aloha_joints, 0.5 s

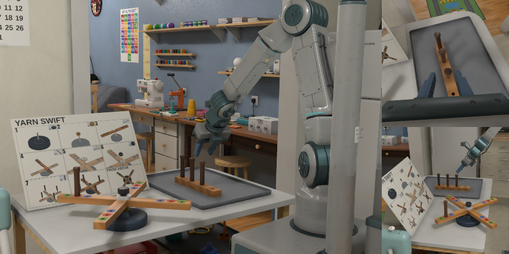R joints 32 16 34 127 95 -18 93, 568 -49 987, 59 -17 -79, -27 -96 0, 40. Torso joints 497. Camera -580 978 1310, 75 -64 -15, -64 -76 1
[0.562, 0.271, 0.599, 2.222, 1.651, -0.307, 1.625, 0.36, 0.497]

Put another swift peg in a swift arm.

[0.577, 0.320, 0.605, 2.211, 1.539, -0.324, 1.718, 0.36, 0.497]
